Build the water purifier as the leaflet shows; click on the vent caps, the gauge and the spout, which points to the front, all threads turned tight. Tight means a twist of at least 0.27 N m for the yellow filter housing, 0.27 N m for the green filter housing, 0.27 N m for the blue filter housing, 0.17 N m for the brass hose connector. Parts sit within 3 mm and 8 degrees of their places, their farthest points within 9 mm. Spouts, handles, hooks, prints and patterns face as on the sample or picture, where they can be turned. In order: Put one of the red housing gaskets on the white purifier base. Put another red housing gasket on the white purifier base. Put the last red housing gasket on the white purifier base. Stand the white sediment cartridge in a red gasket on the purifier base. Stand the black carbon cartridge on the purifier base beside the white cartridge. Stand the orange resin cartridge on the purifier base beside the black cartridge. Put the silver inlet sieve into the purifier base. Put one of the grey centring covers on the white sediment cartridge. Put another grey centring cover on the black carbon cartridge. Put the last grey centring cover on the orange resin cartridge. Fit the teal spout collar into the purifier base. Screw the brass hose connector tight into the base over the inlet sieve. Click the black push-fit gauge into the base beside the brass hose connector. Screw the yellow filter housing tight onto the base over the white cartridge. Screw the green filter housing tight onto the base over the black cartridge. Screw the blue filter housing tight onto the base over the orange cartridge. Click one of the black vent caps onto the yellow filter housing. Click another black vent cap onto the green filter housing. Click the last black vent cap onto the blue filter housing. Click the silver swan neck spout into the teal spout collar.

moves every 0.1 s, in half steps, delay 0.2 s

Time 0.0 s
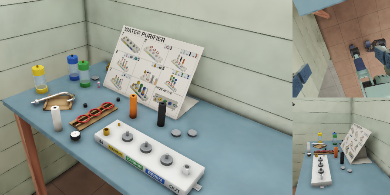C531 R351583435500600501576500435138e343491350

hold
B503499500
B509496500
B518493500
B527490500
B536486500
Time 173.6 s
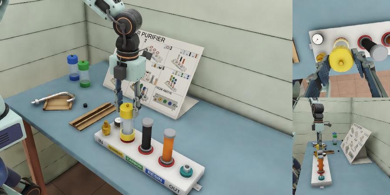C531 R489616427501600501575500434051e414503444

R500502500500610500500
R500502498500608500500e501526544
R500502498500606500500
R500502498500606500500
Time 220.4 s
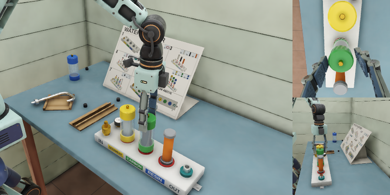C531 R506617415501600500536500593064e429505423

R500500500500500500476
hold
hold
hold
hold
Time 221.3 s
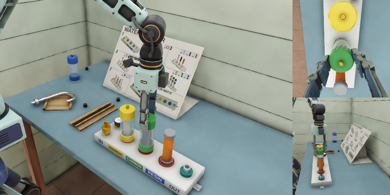C531 R506617414501600500538500593050e429505423

R500502500500600500500
R500502500500604500500e501508530
R500502500502604500500
R500502500500602500500
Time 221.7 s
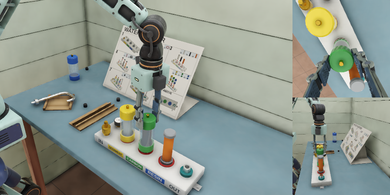C531 R506617414501600500588499547050e429506428

R500502500500602500500
R500502500500604500500e501510532
R500502500500602500500
R500502500500602500500
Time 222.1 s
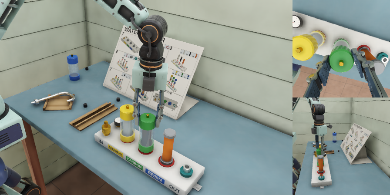C531 R506617414501600500598499480050e430507433

R500502498500604500500e500514534
R498502498500604500500
R498502498500604500500
R498502498500602500500e502522536
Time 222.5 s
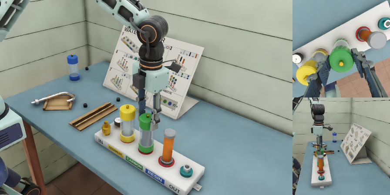C531 R506617414501600500556500417050e430510440

R498502498500602500500
R498502498498604500500
R498502498498602500500
R498502498500604500500e506528537
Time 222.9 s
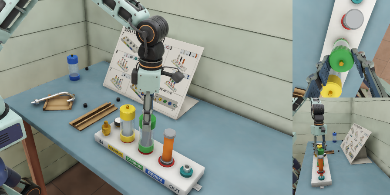C531 R506617414501600500472500404050e431516449

R498502498500604500500
R498502498500602500500
R498502498500602500500
R498502498500604500500e509536531
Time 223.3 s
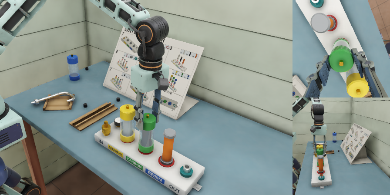C531 R506617414501600500417501444050e432520455

R498502498500604500500
R498500498500580500500
R498500498500538502500
hold
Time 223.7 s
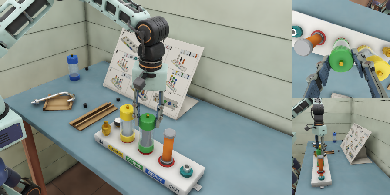C531 R506617414501600500403501526050e434528462

hold
R498500498500500500514
hold
hold
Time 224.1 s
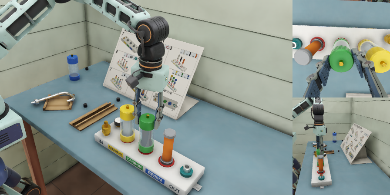C531 R506617414501600500406501535050e434528462

hold
R502500502500492500500
R502500502500456500500
R500500500500418500500e496480481
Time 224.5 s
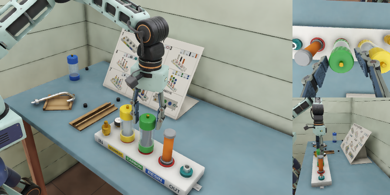C531 R506617414501600500406501534064e434528462

R500500500500402500500
R500500500500398500500
R500500500500394500500
R500500500500396500500e495472473
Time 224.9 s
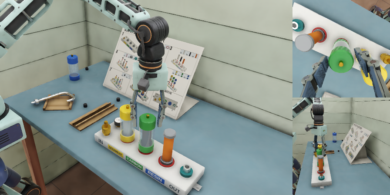C531 R506617414501600500401501485064e433524458

R500500500500398500500
R500500500500396500500
R500500500500398500500
R500500502500396500500e495480469
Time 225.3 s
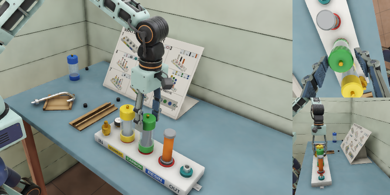C531 R506617414501600500442501419064e432517451

R502500502500396500500
R500500500500398500500
R500498498500398500500
R498500500500396500500e497484472
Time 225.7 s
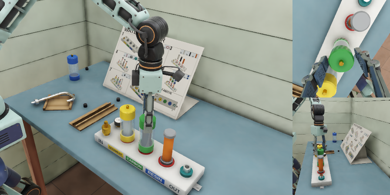C531 R506617415501600500525500403064e430511442

R500500500500398500500
R500500502500398500500
R500500500500396500500
R500500500500396500500
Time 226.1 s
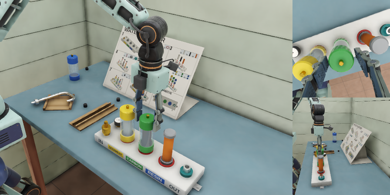C531 R506617414501600500586499448064e430508435

R500500500500398500500e498492476
R500498500500396500500
R500500500500396500500
R500500500502398500500
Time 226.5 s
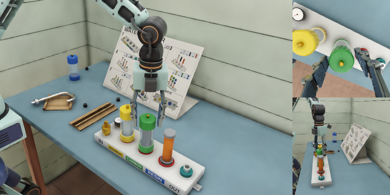C531 R506617414501600500599499514064e430506430

R500500500502396500500
R500500500500406500500e498496482
R500500500500442500500
R500500500500478500500
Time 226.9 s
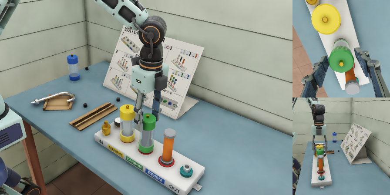C531 R506617414500600500552499585064e429505423

hold
hold
R500500500500502500476
hold
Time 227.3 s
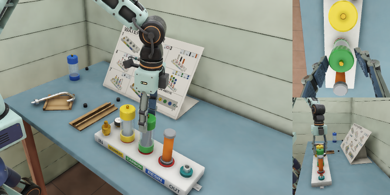C531 R506617414501600500536500593064e429505423

R500500500500500500500
hold
hold
hold
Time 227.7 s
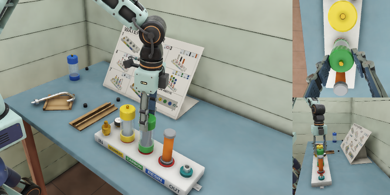C531 R506617414501600500536500593050e429505423

R498500500500508500500
R498502500500544500500
R498502500500582500500
R498502500500600500500
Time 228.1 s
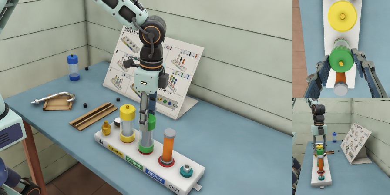C531 R506617414501600500538500592050e429505423

R498502500500604500500e501506530
R500502500500602500500
R500502500500602500500
R500502500500604500500
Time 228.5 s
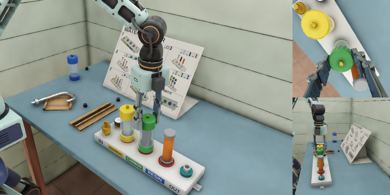C531 R506617414501600500588499547050e429506428

R500502500500604500500e501512532
R500502500500602500500
R500502500500604500500
R500502500500604500500
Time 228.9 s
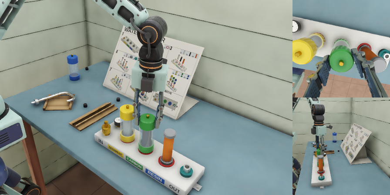C531 R506617414501600500592499462050e430508436

R500502498500604500500e502518536
R500502498500604500500
R500502498500604500500
R500502498500604500500
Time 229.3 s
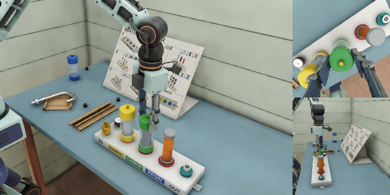C531 R506617414501600500539500408050e430512443

R500502498500604500500e506524539
R500502498500602500500
R498502498500604500500
R498502498500604500500e506530535
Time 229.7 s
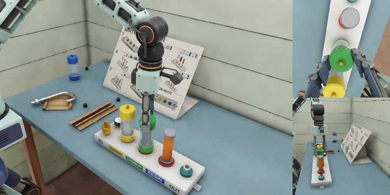C531 R506617414501600500463500407050e431516450

R498502498500604500500
R498502498500604500500
R498502498500602500500e507534529
R498502498500602500500
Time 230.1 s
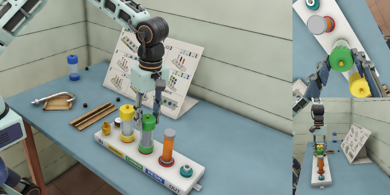C531 R506617414501600500408501461050e433523457

R498502498500596500500
R498502498500560500500
R498502498500522500500
hold
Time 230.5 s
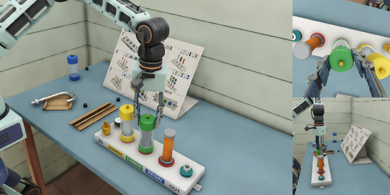C531 R506618415501600500405501531050e434528462

hold
R498502498500498500514
hold
hold
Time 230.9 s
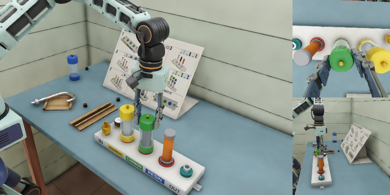C531 R506618415501600500407501535050e434529462

hold
R500500500500492500500
R500500500500456500500e499490494
R502498500500416500500
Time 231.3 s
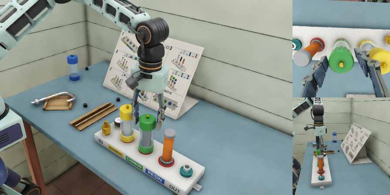C531 R506618414501600500406501535064e434529462

R502498502500396500500
R500500500500392500500e493470471
R500500500500396500500
R500500500500396500500
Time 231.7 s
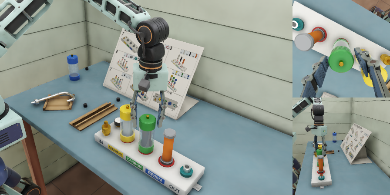C531 R506618414501600500402501482064e433524458

R500498500500396500500
R500500500500394500500e495474469
R500500500500396500500
R500500502500394500500
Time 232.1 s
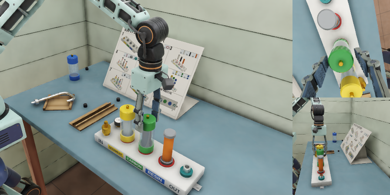C531 R506618414501600500452500412064e431516449

R500500500500394500500e495480467
R500500500500394500500
R500500502500394500500
R500498500500396500500
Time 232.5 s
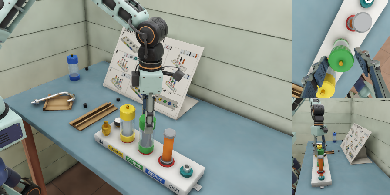C531 R506618414501600500520500402064e430512444

R500500500500394500500e499488472
R502500500500394500500
R500500500500394500500
R500498500500404500500
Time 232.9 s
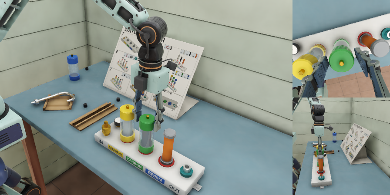C531 R506618414501600500590499456064e430508435

R498500500500442500500
R500500500500480500500
hold
hold
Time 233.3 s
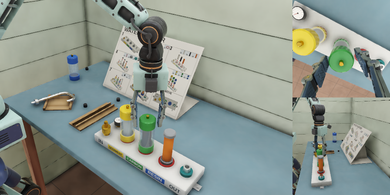C531 R506618414501600500599499511064e430507430

R500500500500500500476
hold
hold
hold
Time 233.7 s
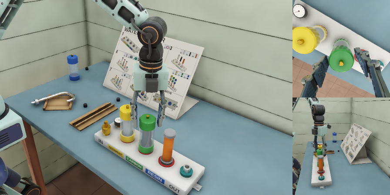C531 R506618414501600500599499512060e430507430

hold
hold
R500500500500508500500
R500502500500544500500
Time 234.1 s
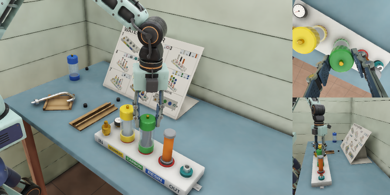C531 R506618414501600500599499512050e430507430

R500502500500582500500e501510528
R500502500500600500500
R500502500500602500500
R500502500500604500500
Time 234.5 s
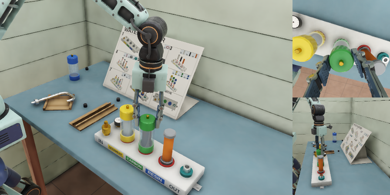C531 R506618414501600500596499471050e430508435

R500502500500604500500e502516536
R500502500500602500500
R500502500500602500500
R500502500500602500500e504522537
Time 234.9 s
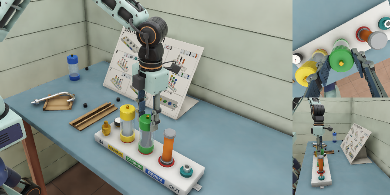C531 R506618414501600500556499417050e430510440

R500502500500602500500
R500502500500602500500
R500500498500604500500
R500500498500602500500e506530535
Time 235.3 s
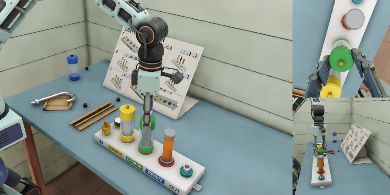C531 R506618414501600500472500404050e431516449

R500500498500600500500
R500500498500602500500
R500500498500606500500e507532533
R500500500498608502500
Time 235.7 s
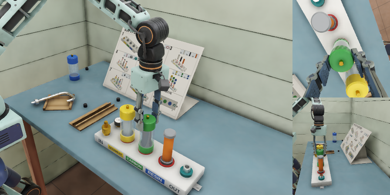C531 R506618414501600500414501449052e432522456

R500502500498600502500
R500502498500566500500
hold
hold
